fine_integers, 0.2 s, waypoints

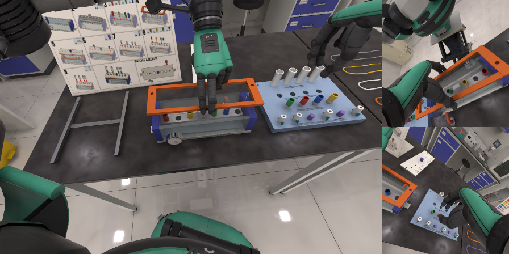R 509 -142 1014, 0 -1 -100, 94 33 -1, 23, tips 15 28 124, 23 66 125, 6 66 125, -10 40 66, -21 40 60. L 435 92 948, -3 -1 -100, 92 39 -3, 91, tips 14 8 124, 24 -97 126, 6 -98 126, -10 -43 56, -22 -42 51. Base. Head 17 46. Camera 154 24 1231, 52 21 -83, 29 -96 -5
50907,-14235,101400,18145,25612,-140,2269,1517,2821,12395,2337,6597,12533,598,6582,12509,-1000,4032,6580,-2104,3950,5964,43451,9243,94752,-17248,-26043,436,9083,1412,826,12417,2381,-9723,12554,618,-9791,12561,-1020,-4290,5552,-2189,-4178,5054,0,0,0,3004,7999

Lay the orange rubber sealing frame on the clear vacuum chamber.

50919,-14277,101360,18151,25616,-137,2300,1510,2827,12397,2334,6602,12531,671,6651,12508,-1009,4100,6539,-2160,3931,5897,43392,9314,94500,-17204,-26130,571,7621,1464,109,12592,2384,-9188,12674,617,-9530,12558,-1034,-4316,5516,-2119,-4093,5138,2,-4,-1,3002,7997
